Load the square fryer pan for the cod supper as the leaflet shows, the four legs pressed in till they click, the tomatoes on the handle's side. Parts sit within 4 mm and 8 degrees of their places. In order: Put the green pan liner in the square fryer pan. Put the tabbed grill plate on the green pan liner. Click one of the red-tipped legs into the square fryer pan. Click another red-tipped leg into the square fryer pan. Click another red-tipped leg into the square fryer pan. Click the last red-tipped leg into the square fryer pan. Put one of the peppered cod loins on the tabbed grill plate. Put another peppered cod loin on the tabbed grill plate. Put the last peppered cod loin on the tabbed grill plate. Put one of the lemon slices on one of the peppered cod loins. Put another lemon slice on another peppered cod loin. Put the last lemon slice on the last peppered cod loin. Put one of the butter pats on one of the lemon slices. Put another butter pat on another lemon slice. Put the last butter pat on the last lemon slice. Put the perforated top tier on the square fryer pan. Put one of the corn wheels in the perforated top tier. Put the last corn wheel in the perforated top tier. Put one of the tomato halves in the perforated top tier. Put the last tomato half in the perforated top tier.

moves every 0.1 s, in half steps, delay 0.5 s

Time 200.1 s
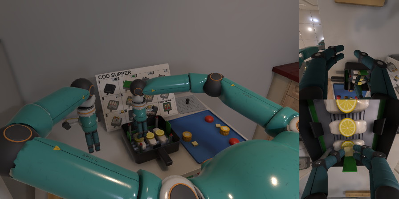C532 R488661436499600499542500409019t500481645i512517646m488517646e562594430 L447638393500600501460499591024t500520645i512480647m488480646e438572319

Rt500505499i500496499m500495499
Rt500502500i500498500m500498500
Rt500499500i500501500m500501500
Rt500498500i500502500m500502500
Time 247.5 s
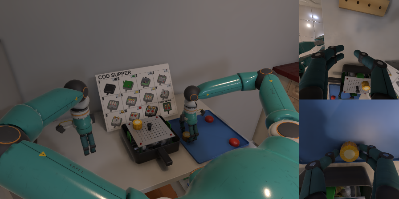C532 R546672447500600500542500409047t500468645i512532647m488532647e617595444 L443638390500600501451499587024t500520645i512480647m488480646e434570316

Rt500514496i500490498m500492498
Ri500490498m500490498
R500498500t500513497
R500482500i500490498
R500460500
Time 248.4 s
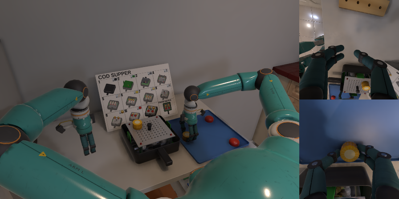C532 R546672447500600500542500409038t500472645i512528646m488527646e617595444 L443638390500600501451499587024t500520645i512480647m488480646e434570316

R423448513
R409472517
R400488520
R398496520
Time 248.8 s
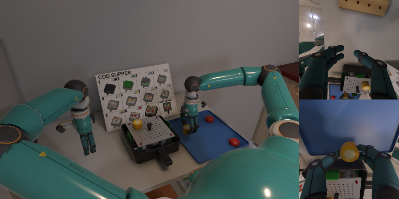C532 R545658447500600500542500409038t500472645i512528646m488527646e618589443 L443638390500600501451499587024t500520645i512480647m488480646e434570316

R407502517
R419504517
R450512511502500502500
R477520505
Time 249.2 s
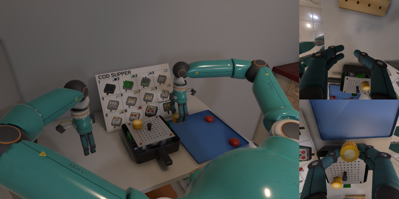C532 R529646451500600499542499409038t500472645i512528646m488527646e603586443 L443638390500600501451500587024t500520645i512480647m488480646e434570316

hold
R500506502
R500500500
hold
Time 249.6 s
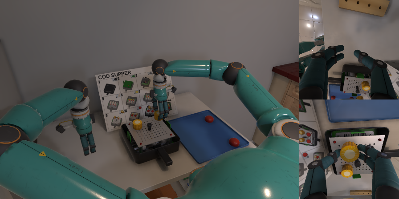C532 R509646455500600499542499409038t500472645i512528646m488527646e581588441 L443638390500600501451499587024t500520645i512480647m488480646e434570316

hold
hold
R500512500
R500522500
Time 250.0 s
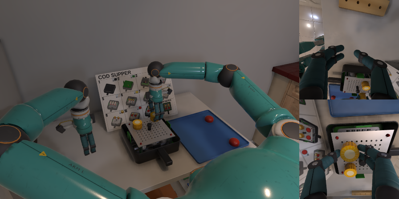C532 R506648456499600499542500409038t500472645i512528646m488527646e579590441 L443638390500600501451499587024t500520645i512480647m488480646e434570316

R500524500
R500518502
R500512500
hold
hold
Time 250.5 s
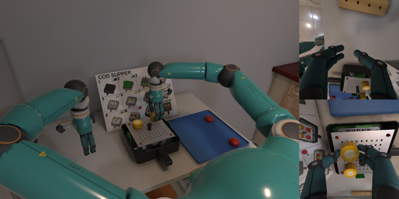C532 R506649455499600499542500409038t500472645i512528646m488527646e579590441 L443638390500600501451499587024t500520645i512480647m488480646e434570316

Rt500510497i500492498m500492498
Rt500503499i500497499m500497499
Rt500499500i500501500m500501500
Rt500498500i500502500m500502500
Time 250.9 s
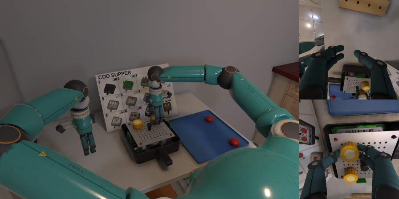C532 R506654456499600499542500409038t500472645i512528646m488527646e579592442 L443638390500600501451500587024t500520645i512480647m488480646e434570316

Rt500497500i500503500m500503500
Rt500496500i500504500m500504500
Rt500493500i500506500m500506500
hold
Rm500504500
Rt500499500
R500498500
R500482500
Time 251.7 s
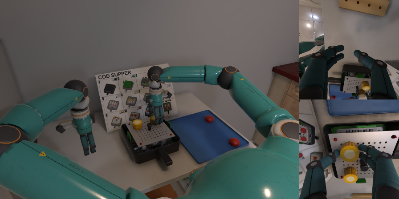C532 R506654455499600499542500409045t500468645i512531646m488531647e579592442 L443638390500600501451499587024t500520645i512480647m488480646e434570316

R506462503
R527448512500498500500
R552444521
R575462529500496500500e570474508
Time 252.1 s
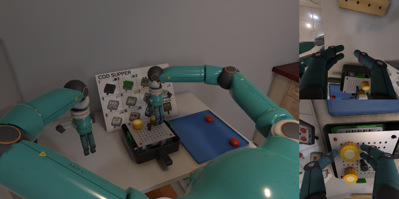C532 R506654455499600499542500409055t500463645i512535646m488536646e579592442 L443638390500600501451499587024t500520645i512480647m488480646e434570316

R590488535500492500500
R593500539500492500500
R593500539500492498500
R596500538500492498500
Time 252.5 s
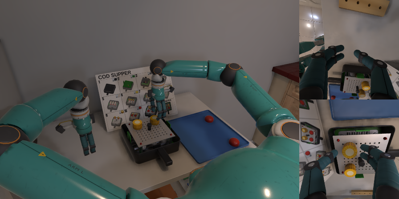C532 R510645457499600500542500409056t500463645i512536646m488536646e581589442 L443638390500600501451499587024t500520645i512480647m488480646e434570316

R596500538500492500500
R593500539500492500500
R595500540500494500500
R594500537498494500500
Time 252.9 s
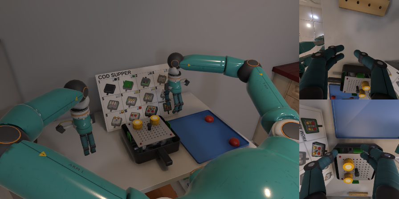C532 R529642465499600500547501412056t500463645i512536646m488536646e599586443 L443638390501600501451499587024t500520645i512480647m488480646e434570316

R594500537498492498500e559498482
R596500538500492498500e555494480
R594502537500492500500
R576520531500494500500
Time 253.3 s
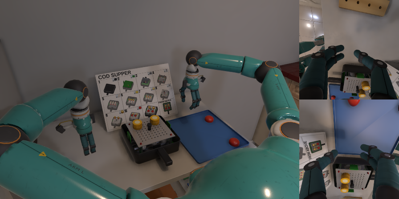C532 R550641473499600500552501415056t500463645i512536646m488536646e616586442 L443638390500600501451499587024t500520645i512480647m488480646e434570316

R559542524500494498500
R532556515500494498500
R511566506502496500500
R502572502502496500500
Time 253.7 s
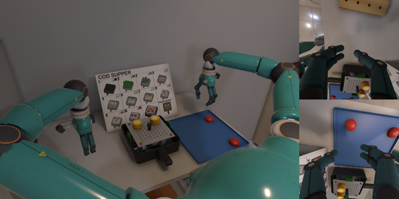C532 R572641482499600500557500418056t500463645i512536646m488536646e630586438 L443638390500600501451499587024t500520645i512480647m488480646e434570316

R500568500500494500500
R500552500
R500534500500498500500
R500516500
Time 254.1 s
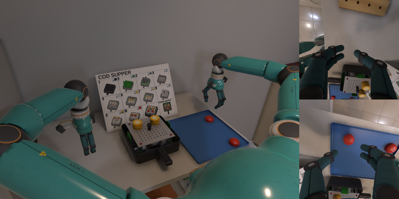C532 R583651486500600500561500421056t500463645i512536646m488536646e637589436 L443638390500600501451499587024t500520645i512480647m488480646e434570316

hold
hold
hold
hold
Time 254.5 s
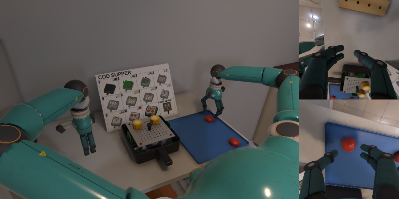C532 R583664486500600500563500423056t500463645i512536646m488536646e637593437 L443638390500600501451499587024t500520645i512480647m488480646e434570316

R500510500
R500522502
R500532502
R500536502500498502500
R500530502
R500518502e496498501
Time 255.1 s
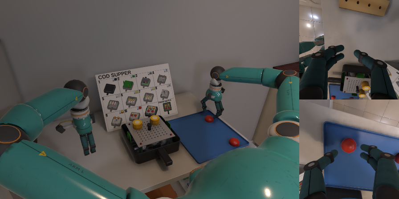C532 R583666486500600500564500423056t500463645i512536646m488536646e637594437 L443638390500600501451499587024t500520645i512480647m488480646e434570316

R500510500
R500502500
hold
hold
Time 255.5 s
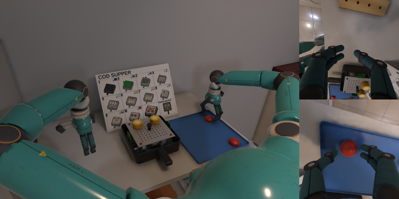C532 R583672486499600500564500423056t500463645i512536646m488536646e636596438 L443638390500600501451499587024t500520645i512480647m488480646e434570316

Rt500505500i500495500m500495500
hold
Rt500505500i500495500m500495500
Rt500505500i500495500m500495500
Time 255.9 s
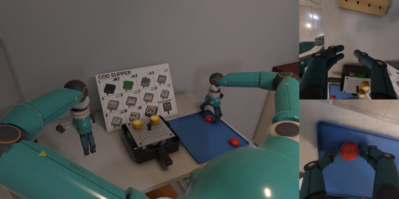C532 R583675487499600500564500423056t500463645i512536646m488536646e636596438 L443638390500600501451499587024t500520645i512480647m488480646e434570316

Rt500505500i500495500m500495500
Rt500505500i500495500m500495500
Rt500503500i500498500m500498500
Rt500508498i500495499m500495499
Rt500513496i500491497m500491497
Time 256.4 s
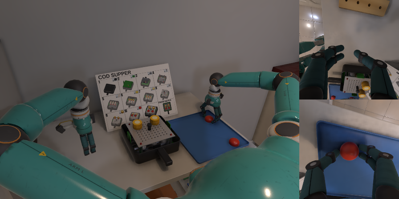C532 R583675487499600500564500423046t500468645i512531646m488531647e636596438 L443638390500600501451499587024t500520645i512480647m488480646e434570316

Rt500513496i500490497m500490497
R500490500t500514496i500489497m500489497
R500470500i500490498
R500440500m500490498
R500412498
R491396495
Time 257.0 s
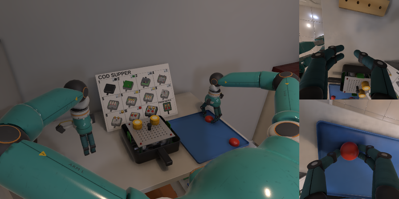C532 R583675487499600500564500423040t500471645i512528646m488528646e636596438 L443638390500600501451500587024t500520645i512480647m488480646e434570316

R480398485500500498500
R459416472
R435440459
R420466448
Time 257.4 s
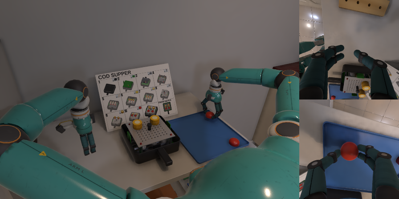C532 R583665487499600500564501423039t500472645i512528646m488528646e637594437 L443638390500600501451500587024t500520645i512480647m488480646e434570316

R411486441e455488516
R410498439e451490515
R410500439e445496517
R409500441e439496516
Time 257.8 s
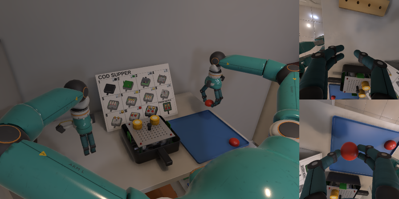C532 R576645482499600500564501423038t500472645i512527646m488528646e636588436 L443638390500600501451499587024t500520645i512480647m488480646e434570316

R407500441
R410502439
R412502439
R409500441500502500500
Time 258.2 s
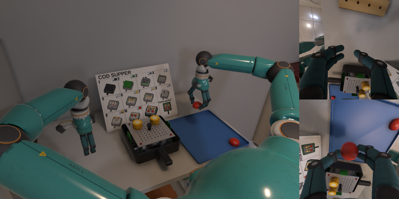C532 R557642469500600500564500423038t500472645i512527646m488528646e626586439 L443638390500600501451500587024t500520645i512480647m488480646e434570316

R411500441
R409500441e414490492
R407502441
R410502439
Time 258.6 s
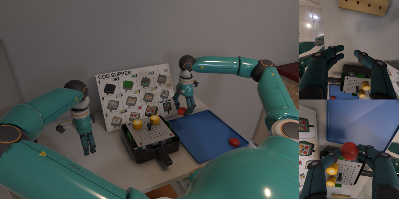C532 R536642456500600500564500423038t500472645i512527646m488528646e612585443 L443638390500600501451500587024t500520645i512480647m488480646e434570316

R412500439
R419510444
R435532457
R458544472
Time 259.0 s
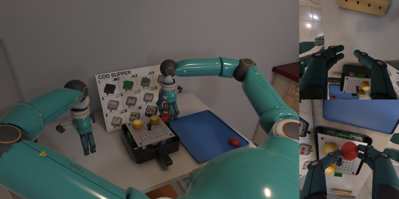C532 R516642443500600500563500423038t500472645i512527646m488528646e593584442 L443638390500600501451500587024t500520645i512480647m488480646e434570316

R481538489
R496524497
R500510500
hold
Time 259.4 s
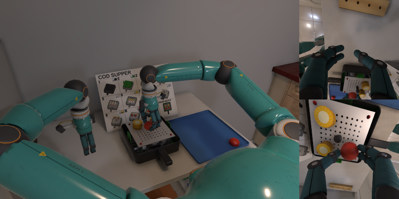C532 R497644430500600500563500423038t500472645i512527646m488528646e573585438 L443638390500600501451499587024t500520645i512480647m488480646e434570316

hold
hold
hold
R502510500
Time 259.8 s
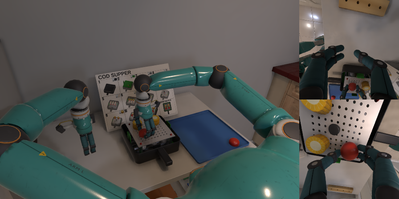C532 R493651428500600500563500423038t500472645i512527646m488528646e567589436 L443638390500600501451499587024t500520645i512480647m488480646e434570316

R502520500
R500522500
R498516500
R500510500
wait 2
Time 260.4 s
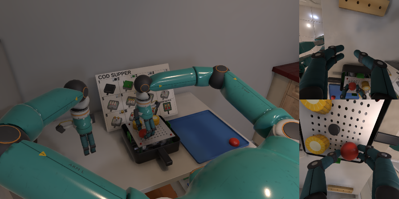C532 R493652428500600500563500423038t500472645i512527646m488528646e567589436 L443638390500600501451499587024t500520645i512480647m488480646e434570316

Rt500507498i500495499m500495499
Rt500501500i500500501m500499500
Rt500498500i500502500m500502500
Rt500497500i500503500m500503500
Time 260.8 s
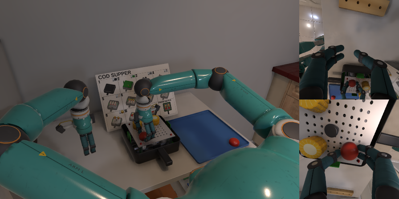C532 R493656428500600500563500423038t500472645i512527646m488528646e567591437 L443638390500600501451499587024t500520645i512480647m488480646e434570316

Rt500497500i500504500m500504500
Rt500494500i500507500m500506500
Rt500494500i500508500m500507500
Rt500496500i500508500m500507500
Rm500506500
Ri500504500
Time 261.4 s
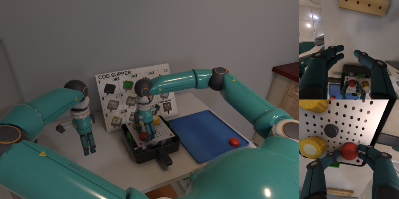C532 R493656428500600500563500423043t500469645i512529646m488530646e567591437 L443638390500600501451499587024t500520645i512480647m488480646e434570316

R500490500i500503501m500503501
R502470500i500502501
R522452503500496500500i500498500m500498500
R551444507500488500500i500496500m500496500
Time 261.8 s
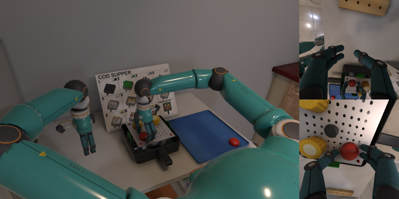C532 R493656428500600500563500423055t500464645i512536646m488536646e567591437 L443638390500600501451500587024t500520645i512480647m488480646e434570316

R579454509500482500500
R597476512500478500500
R605494513500474498500
R605500513498474498500e603494514
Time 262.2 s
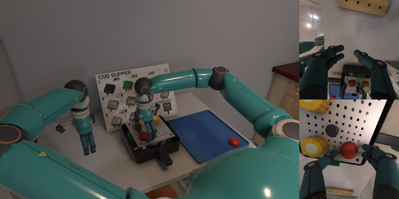C532 R494654428500600500563500423059t500463645i512540647m488540647e567590437 L443638390500600501451500587024t500520645i512480647m488480646e434570316

R605500513498474500500e606494507
R605500513498474500500e609496499
R608500511500474498500
R605498513500474498500
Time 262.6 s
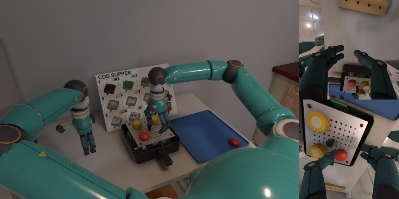C532 R510644430499600500573501431056t500463645i512537647m488536647e583585441 L443638390501600501451499587024t500520645i512480647m488480646e434570316

R607500513498472498500
R607500513498472498500
R607500513500474500500
R606500511500474500500
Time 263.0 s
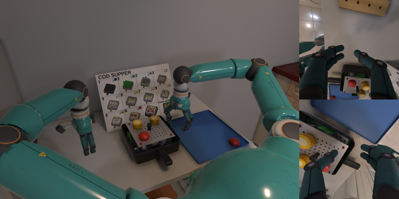C532 R533644432499600500585500447056t500463645i512536647m488536647e607584443 L443638390501600501451500587024t500520645i512480647m488480646e434570316

R606498511500474498500
R605498513498474498500
R601506512498474500500
R599520512500474500500
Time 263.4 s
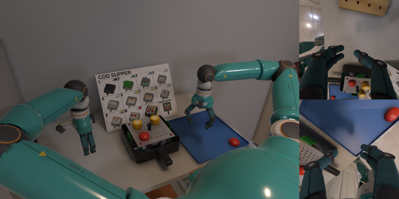C532 R557644435500600500594500466056t500463645i512536647m488536647e631584437 L443638390501600501451499587024t500520645i512480647m488480646e434570316

R585536510500476498500
R562552507500478498500e535504454
R538564505500480500500
R520570503500480500500
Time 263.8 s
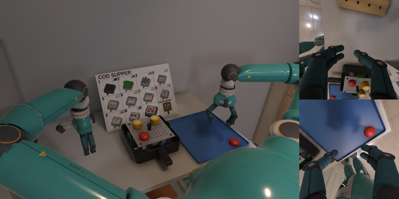C532 R581643437500600500599500485056t500463645i512536647m488536647e654584423 L443638390501600501451499587024t500520645i512480647m488480646e434570316

R508562501500484500500
R502546500500490500500
R500526500500494500500
hold
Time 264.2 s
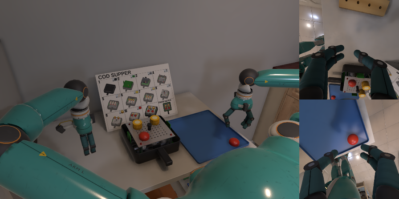C532 R599651439500600499600500504056t500463645i512536647m488536647e666583408 L443638390500600501451499587024t500520645i512480647m488480646e434570316

hold
R500500500
hold
hold
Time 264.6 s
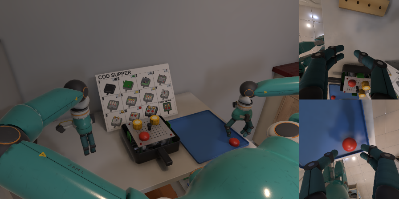C532 R602664439500600499599500516056t500463645i512536647m488536647e666584409 L443638390500600501451499587024t500520645i512480647m488480646e434571316

R500512500
R500524500502500500500
R502534500
R502538500
R500532500
R500520500
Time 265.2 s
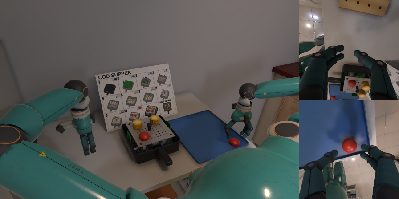C532 R602665439500600499599500517056t500463645i512536647m488536647e666584409 L443638390500600501451499587024t500520645i512480647m488480646e434571316

R500510500
R500504500
hold
hold
